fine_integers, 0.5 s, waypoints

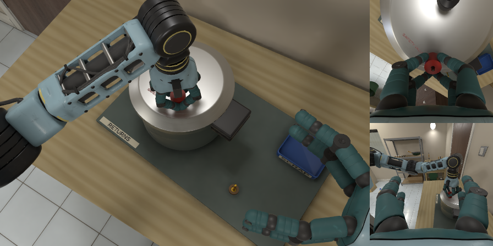R 475 -90 436, -1 100 -7, 100 1 -4, 112, tips 19 -66 131, 19 66 131, -19 66 131, -19 -66 131. L 590 138 212, 0 0 -100, 67 -74 0, 14, tips 19 18 131, 19 -12 131, -19 -2 129, -19 7 130. Base. Camera 344 -61 807, 32 24 -92, 52 -86 -5
47528,-9011,43645,-12745,-12323,-11380,11170,1857,-6586,13115,1857,6569,13122,-1857,6569,13122,-1857,-6570,13121,59045,13839,21220,-29303,-11258,26,1397,1922,1789,13073,1857,-1227,13148,-1857,-179,12948,-1857,681,12996,0,0,0

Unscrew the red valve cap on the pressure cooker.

47562,-9018,43629,-12747,-12332,-11384,11170,1857,-6583,13116,1857,6567,13123,-1857,6567,13123,-1857,-6567,13123,59090,13853,21238,-29305,-11273,48,1581,1922,1601,13071,1857,-1499,13135,-1857,-597,12924,-1857,1105,12977,4,-3,-2
